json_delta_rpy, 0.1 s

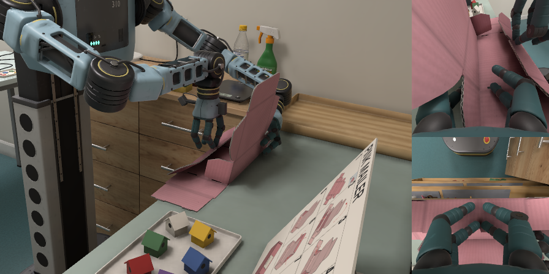R 405 76 844, 6 0 -100, -2 100 0, 12, tips 19 -16 130, 19 12 128, -19 9 126, -19 -8 126. L 511 167 834, 5 -87 -49, -99 3 -15, 37, tips 19 27 131, 19 -27 131, -19 -27 131, -19 26 131. Base. Camera 903 -867 1313, -44 81 -39, 87 49 5

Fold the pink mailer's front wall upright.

{"right": {"position": {"x": 0.1, "y": -0.4, "z": 0.0}, "grip": 0.00, "thumb": {"thumb_x": 0.0, "thumb_y": 11.7, "thumb_z": -8.2}, "index": {"index_x": 0.0, "index_y": -15.0, "index_z": -13.5}, "middle": {"middle_x": 0.0, "middle_y": -15.1, "middle_z": -12.8}, "ring": {"ring_x": 0.0, "ring_y": 14.6, "ring_z": -12.8}}, "left": {"grip": 0.20}}
